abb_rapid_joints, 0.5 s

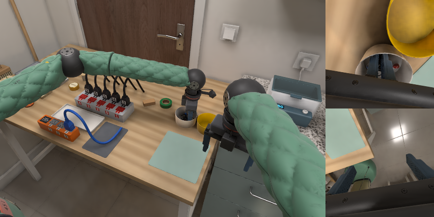R joints -7 117 15 121 117 -82 35, 572 -468 213, 0 0 -100, 0 -100 0, 110. L joints 96 1 -99 68 99 -83 -1, 851 -231 18, 0 0 -100, -93 -38 0, 8. Torso joints 479. Camera 161 -520 720, 63 40 -66, 54 -84 0
T_ROB_R: MoveAbsJ [-6.7,117.3,15.0,121.3,116.7,-81.9,34.7], vmax, fine, tool0;
T_ROB_R: g_MoveTo 110.0;
T_ROB_L: MoveAbsJ [96.2,0.9,-99.2,68.1,98.8,-83.4,-1.3], vmax, fine, tool0;
T_ROB_L: g_MoveTo 7.6;
Set_torso [479.4];

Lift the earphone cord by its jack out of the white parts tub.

T_ROB_R: MoveAbsJ [-6.7,117.4,15.1,121.3,116.7,-81.9,34.6], vmax, fine, tool0;
T_ROB_L: MoveAbsJ [96.0,0.8,-99.3,68.1,98.6,-83.3,-1.3], vmax, fine, tool0;
T_ROB_L: g_MoveTo 0.0;
